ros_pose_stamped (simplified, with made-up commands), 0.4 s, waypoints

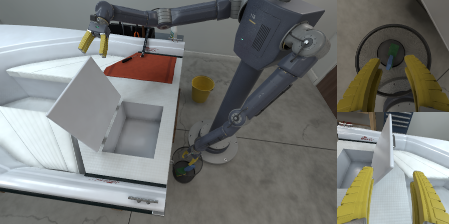R 896 -265 1134, 55 66 -51, 79 -61 7, 85. L 467 182 350, 28 -2 -96, 26 -96 10, 54. Camera 893 575 1630, -30 -55 -78, -90 42 5
right_pose: {position: {x: 0.8956, y: -0.2647, z: 1.1336}, orientation: {x: -0.773, y: -0.400, z: -0.454, w: 0.193}}
right_gripper: {position: 0.0852}
left_pose: {position: {x: 0.4671, y: 0.1816, z: 0.3499}, orientation: {x: 0.980, y: 0.137, z: 0.139, w: 0.030}}
left_gripper: {position: 0.0542}

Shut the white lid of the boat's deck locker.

right_pose: {position: {x: 0.9044, y: -0.2446, z: 1.1227}, orientation: {x: -0.773, y: -0.400, z: -0.454, w: 0.193}}
right_gripper: {position: 0.0849}
left_pose: {position: {x: 0.4642, y: 0.1820, z: 0.3609}, orientation: {x: 0.982, y: 0.144, z: 0.113, w: 0.040}}
left_gripper: {position: 0.0536}
